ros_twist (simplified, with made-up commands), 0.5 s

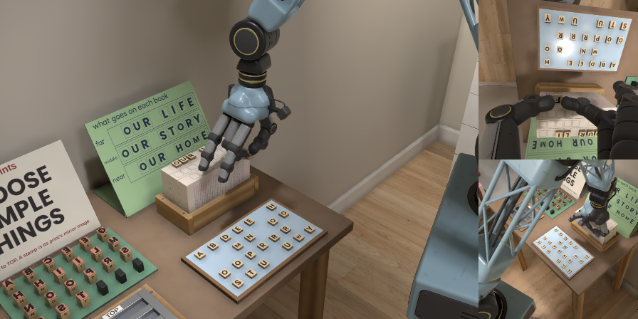R 607 -115 936, 3 8 -100, 29 95 8, 10, tips 0 -18 157, 30 106 171, 0 15 160, -30 108 170. Camera 131 787 1608, 40 -73 -56, -88 -47 -2

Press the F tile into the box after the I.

twist: {linear: {x: 0.177, y: -0.073, z: 0.016}, angular: {x: 0.08, y: -0.03, z: 0.00}}
gripper: {position: 0.000}
thumb: {thumb_x: 0.000, thumb_y: 0.000, thumb_z: 0.000}
index: {index_x: 0.000, index_y: 0.000, index_z: 0.000}
middle: {middle_x: 0.000, middle_y: 0.000, middle_z: 0.000}
ring: {ring_x: 0.000, ring_y: -0.002, ring_z: 0.002}
